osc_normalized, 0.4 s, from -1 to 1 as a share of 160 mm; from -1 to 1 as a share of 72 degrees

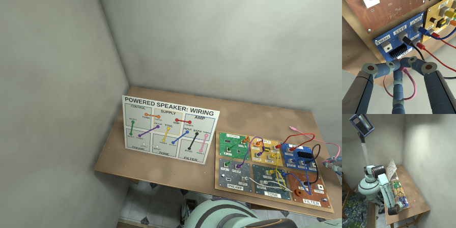R 327 -425 101, 48 43 -77, 56 52 64, 4, tips 0 -6 144, 11 5 146, -12 5 146. Base. Camera 37 224 754, 53 11 -84, 20 -98 0

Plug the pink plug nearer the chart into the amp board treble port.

[-0.011, 0.005, -0.118, 0.000, 0.000, 0.000, 0.94, 0.000, 0.000, 0.000, 0.000, 0.000, 0.000, 0.000, 0.000, 0.000, 0.000, 0.000, 0.000]
